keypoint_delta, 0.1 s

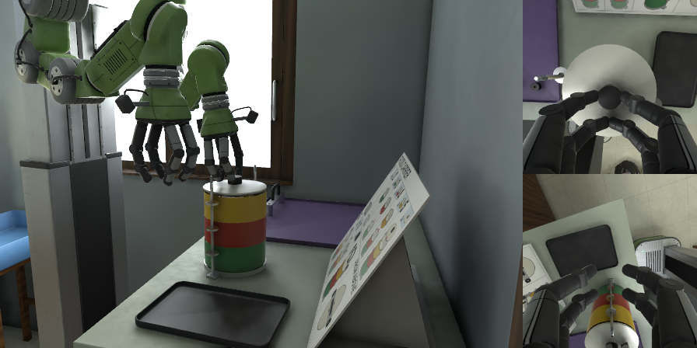R -168 135 697, 0 100 0, -86 -1 52, 32, tips 19 -24 147, 18 24 147, -18 24 146, -18 -24 146. L -75 175 884, 15 99 -4, -26 0 -96, 25, tips 18 20 147, 18 -21 147, -18 -6 142, -18 5 142. Base. Camera 384, 0 19 98, 100 -1 0

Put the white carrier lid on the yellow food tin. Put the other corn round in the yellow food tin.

R500500500495501501503501497t499500500i500500500m500500500r500500500 L500499500504500513496500484t500482494i500526490m500510495r500490495 B500500500
